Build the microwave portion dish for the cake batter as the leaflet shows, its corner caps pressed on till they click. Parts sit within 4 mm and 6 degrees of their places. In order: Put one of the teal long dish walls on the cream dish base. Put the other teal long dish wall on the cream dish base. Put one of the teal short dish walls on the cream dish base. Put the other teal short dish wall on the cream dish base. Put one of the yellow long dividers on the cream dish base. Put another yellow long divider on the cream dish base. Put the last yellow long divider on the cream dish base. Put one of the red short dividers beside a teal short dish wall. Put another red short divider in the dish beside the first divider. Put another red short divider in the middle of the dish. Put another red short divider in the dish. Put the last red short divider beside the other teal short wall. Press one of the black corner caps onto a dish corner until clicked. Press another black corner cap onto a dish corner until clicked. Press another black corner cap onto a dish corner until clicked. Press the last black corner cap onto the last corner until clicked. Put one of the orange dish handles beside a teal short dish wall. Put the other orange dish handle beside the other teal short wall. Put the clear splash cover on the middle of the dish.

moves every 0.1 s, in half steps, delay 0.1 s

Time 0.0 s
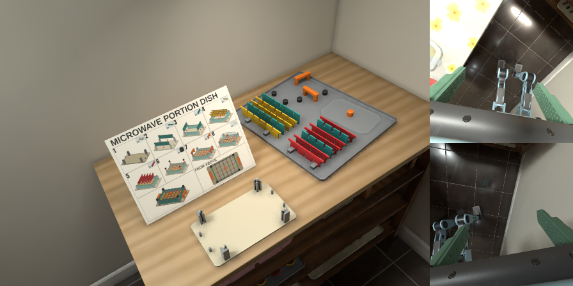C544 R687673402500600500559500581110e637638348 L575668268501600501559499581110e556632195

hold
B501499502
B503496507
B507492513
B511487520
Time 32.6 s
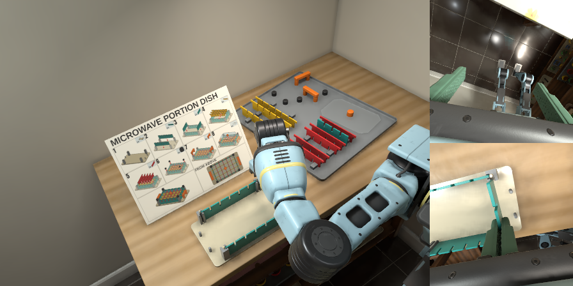C544 R514703403500600500586500551003e528656328 L603668244500600501435499576110e669633208

R498502502
R498504502
R498510502500500498500
R500516500
R500520500
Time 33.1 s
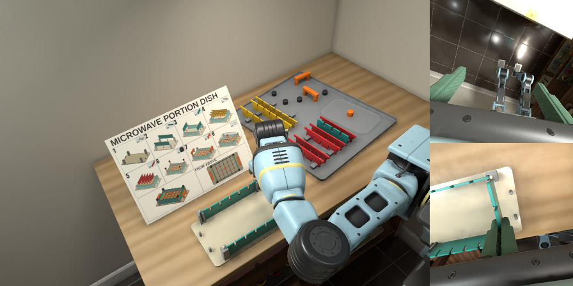C544 R514704403501600500586499551003e528657328 L603668244500600501435499576110e669633208

R500522500
R500526500
R500530500
R500532500
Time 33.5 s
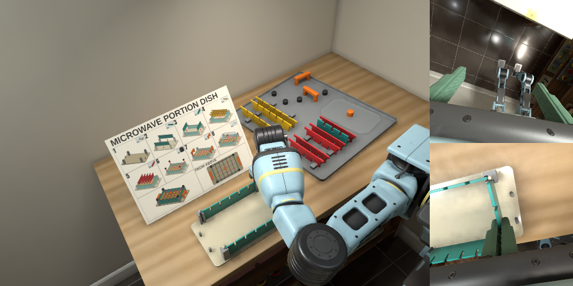C544 R514709403501600500586499551003e528660328 L603668244500600501435499576110e669633208

R500534500
R500530500
R500526500
R500518500
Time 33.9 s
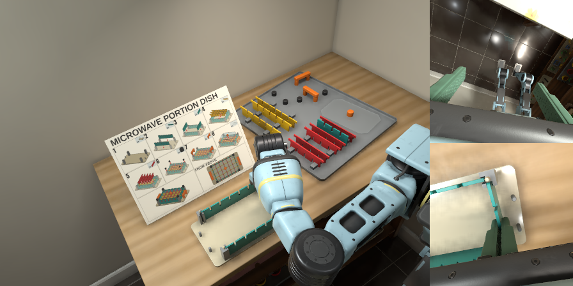C544 R514716403501600500586499551003e527664327 L603668244500600501435499576110e669633208

R500512500
R500506500
hold
hold
R500502500500500500510
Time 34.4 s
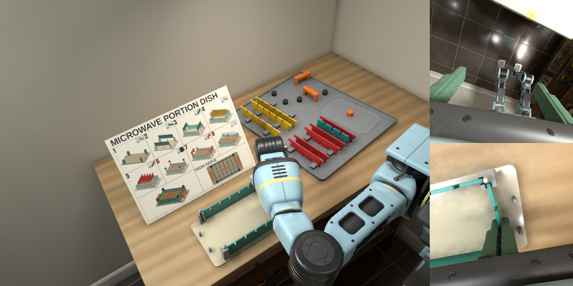C544 R514718403501600500586499551003e527666327 L603668244500600501435499576110e669633208

hold
hold
hold
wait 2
R500488500
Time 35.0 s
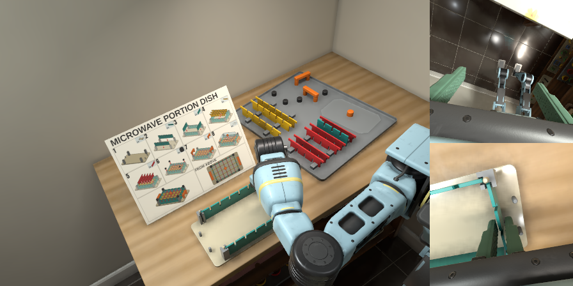C544 R514719403501600500586499551013e527666327 L603668244500600501435499576110e669633208

R500472500
R506448505
R515434517
R542450547e477456538 Le498500500
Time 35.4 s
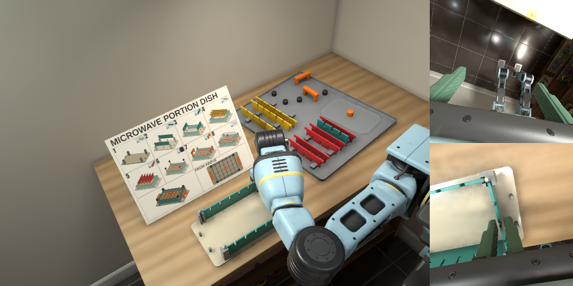C544 R515711404501600500586499551013e527662328 L603668244500600501435499576110e669633208

R569478577500498500500e458464568
R582494589500496500500e451470588 Le500500500
R586500593500494500500e452468600
R586502591502494498500
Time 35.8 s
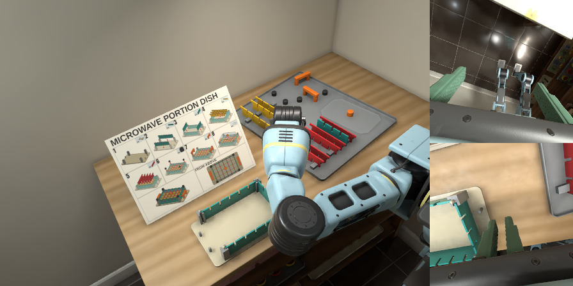C544 R530705420500600500585500553013e520654341 L603668244500600501435499576110e669633208

R584500589502494498500
R584500591502494498500
R584500593502494500500
R586500593500494500500
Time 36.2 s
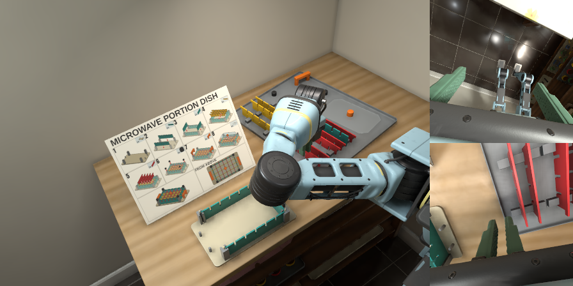C544 R548705439501600500583499556013e512648367 L603668244499600501435499576110e669633208

R584502591500494500500
R584502591502494498500
R582502589502496498500
R573506578
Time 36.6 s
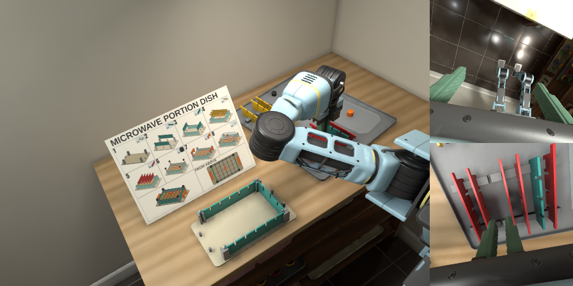C544 R566706459501600500580500560013e514645398 L603668244499600501435499576110e669633208

R560512565502498500500
R535520539
R515524517
R502514504
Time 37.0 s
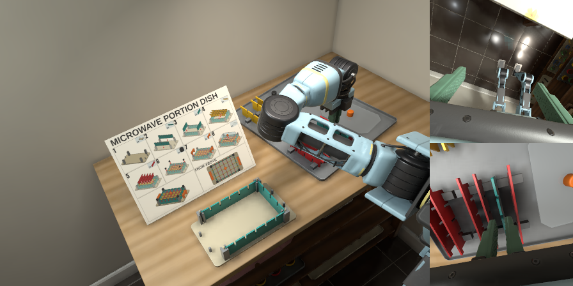C544 R577709471500600500579500561013e521649418 L603668244499600501435499576110e669633208

hold
R498500500
hold
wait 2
R498510500
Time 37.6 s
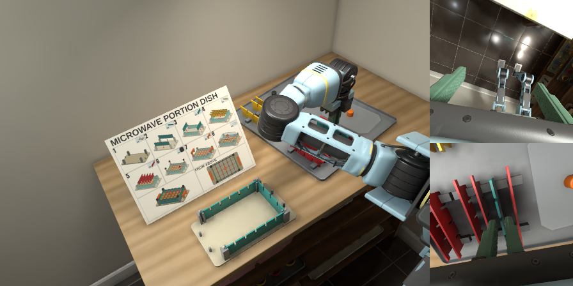C544 R577710471501600501579499561013e521649418 L603668244500600501435499576110e669633208

R498522500498500502500
R498532500
R500534502
R500528500
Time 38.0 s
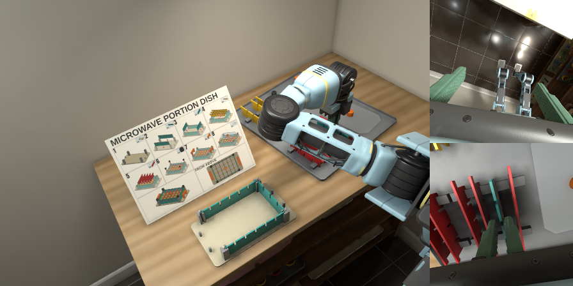C544 R577714471500600500579500561013e521649419 L603668244500600501435499576110e669633208

R500518500
R500510500
R500506500
hold
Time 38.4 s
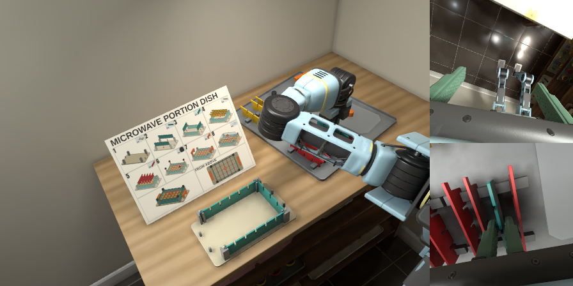C544 R577719471500600500579500561013e522650420 L603668244500600501435499576110e669633208

R500500500
R500500500500500500487
hold
hold
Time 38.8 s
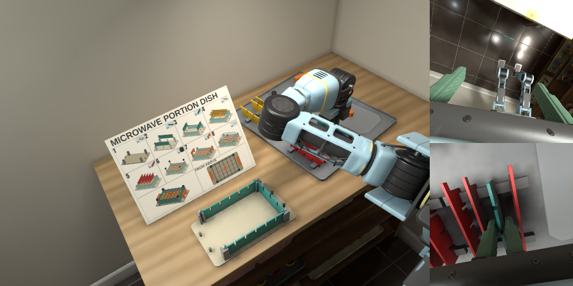C544 R577719471500600500579500561009e522650420 L603668244500600501435499576110e669633208

hold
hold
hold
R500484500
R500466500
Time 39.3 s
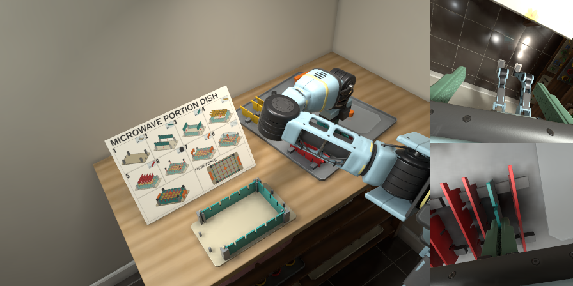C544 R577719471500600500579500561003e522650420 L603668244500600501435499576110e669633208

R498436496
R487416489
R457422462
R424446432500502500500
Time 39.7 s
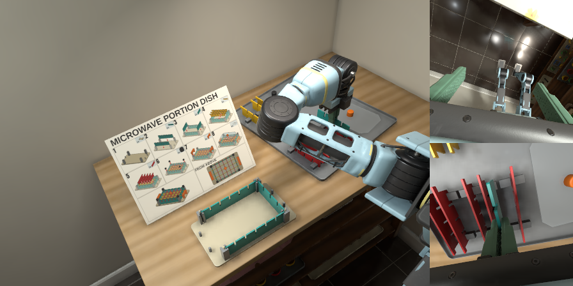C544 R574704470500600500579500561003e520649417 L603668244500600501435499576110e669633208

R405472418
R400490414498504500500
R400498412498504500500
R400500412498504500500
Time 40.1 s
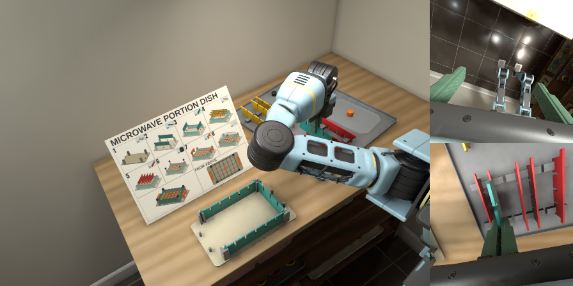C544 R554699452500600500581500559003e513646391 L603668244500600501435499576110e669633208

R400500412500504502500
R400500412500504502500
R398500410498504500500
R396500410498504500500
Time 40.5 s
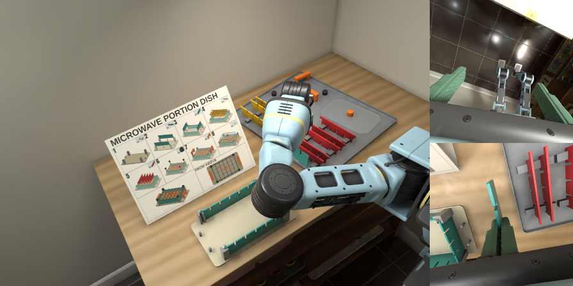C544 R533699433500600501582499557003e513651361 L603668244500600501435499576110e669633208

R396498410
R398500412498504502500e539504416
R400500414e542488428
R398498412500504502500e537494441
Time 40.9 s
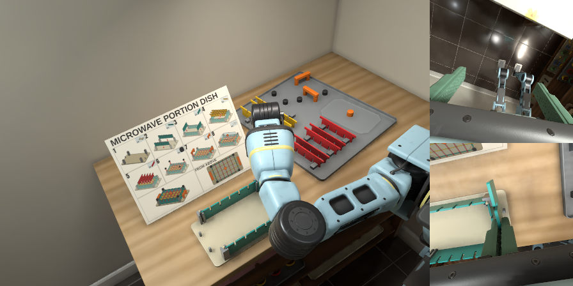C544 R511699413501600500584499554003e520656340 L603668244500600501435499576110e669633208

R398498412500504500500e530508453
R396498412500504502500e523510466
R396500412500504502500e514512479
R398498414498504502500e505508492
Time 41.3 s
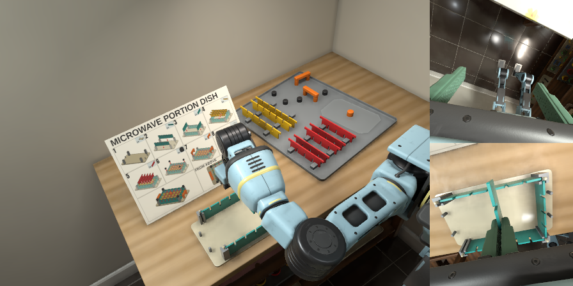C544 R489699394501600501586499552003e527657329 L603668244500600501435499576110e669633208

R407502422e502502498
R420506432
R448514456
R474520480500500500500
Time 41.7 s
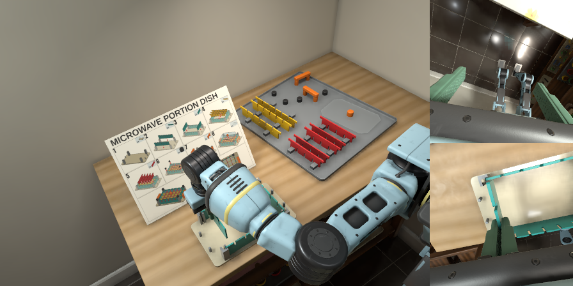C544 R471700378501600500586499551003e528659328 L603668244500600501435499576110e669633208

R490514495
hold
hold
hold
hold
